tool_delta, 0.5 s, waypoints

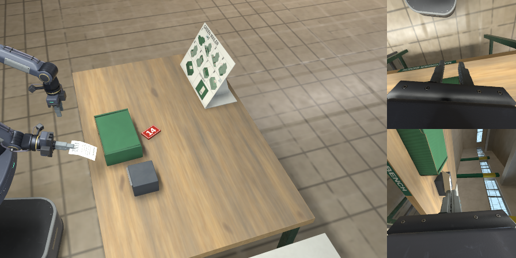R -491 1192 1040, 98 21 6, 21 -98 1, 0. L -591 1189 1255, 0 100 -1, -6 1 100, 30. Base. Camera 1350, 2 72 70, 100 -3 0

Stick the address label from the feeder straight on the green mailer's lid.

R500501498500500500500 L502500499500500500500 B535501532
